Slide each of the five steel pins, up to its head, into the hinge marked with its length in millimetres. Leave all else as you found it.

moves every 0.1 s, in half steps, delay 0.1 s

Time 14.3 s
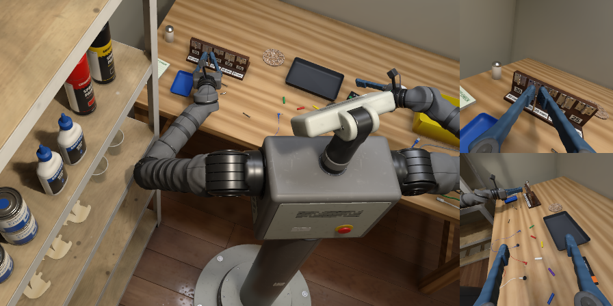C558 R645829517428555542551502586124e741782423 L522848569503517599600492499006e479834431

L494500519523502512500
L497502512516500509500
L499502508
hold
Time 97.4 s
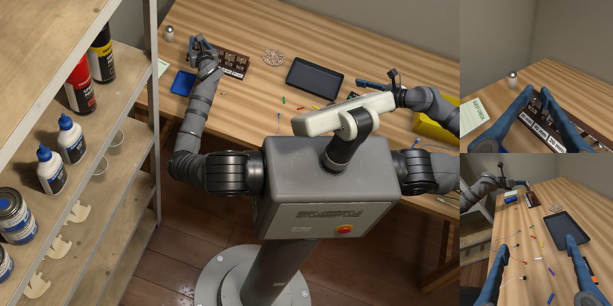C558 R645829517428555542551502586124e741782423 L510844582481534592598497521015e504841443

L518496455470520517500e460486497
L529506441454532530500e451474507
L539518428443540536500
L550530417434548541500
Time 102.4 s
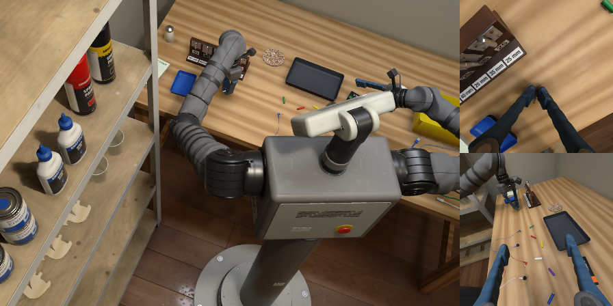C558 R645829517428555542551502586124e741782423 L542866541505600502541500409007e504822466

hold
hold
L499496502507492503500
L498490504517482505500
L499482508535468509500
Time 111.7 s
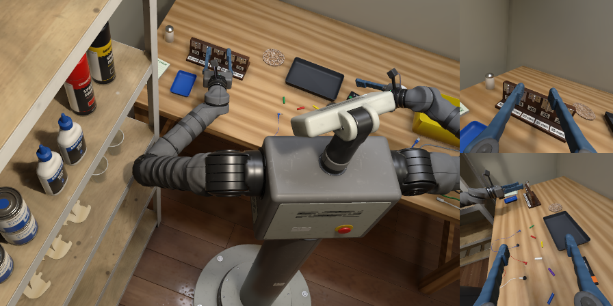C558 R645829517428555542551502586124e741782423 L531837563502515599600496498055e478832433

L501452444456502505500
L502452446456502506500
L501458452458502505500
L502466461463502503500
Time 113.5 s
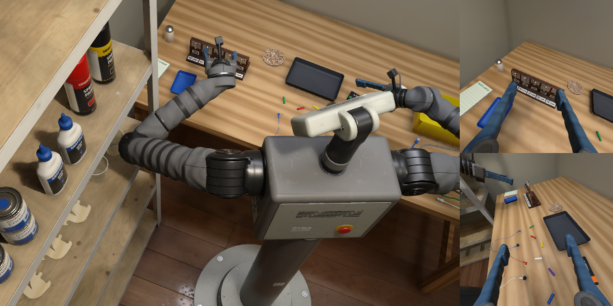C558 R645829517428555542551502586124e741782423 L531826549503553585600500497086e468816443

done
